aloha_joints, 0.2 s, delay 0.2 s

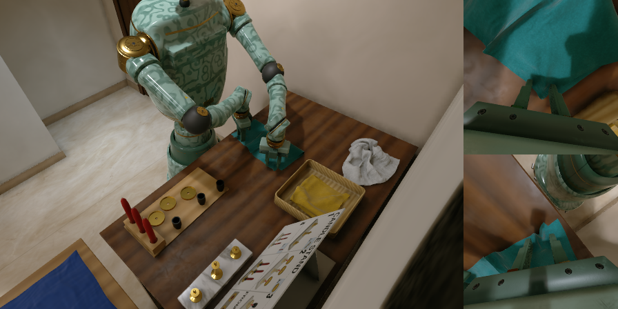R joints 75 4 -108 102 90 -92 71, 306 39 14, 0 0 -100, -88 48 0, 34. L joints 62 0 -70 59 83 -106 26, 514 -4 14, 0 1 -100, 88 47 0, 33. Torso joints 313. Base. Camera 943 -691 897, -48 50 -72, 74 67 -2
[1.084, -0.002, -1.217, 1.038, 1.446, -1.848, 0.452, 0.30, 1.305, 0.069, -1.890, 1.786, 1.566, -1.606, 1.247, 0.31, 0.313, 0.000, 0.000, 0.000]

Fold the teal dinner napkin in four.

[1.082, -0.012, -1.217, 1.011, 1.438, -1.832, 0.432, 0.20, 1.298, 0.069, -1.893, 1.779, 1.558, -1.600, 1.241, 0.31, 0.312, 0.000, 0.000, 0.000]
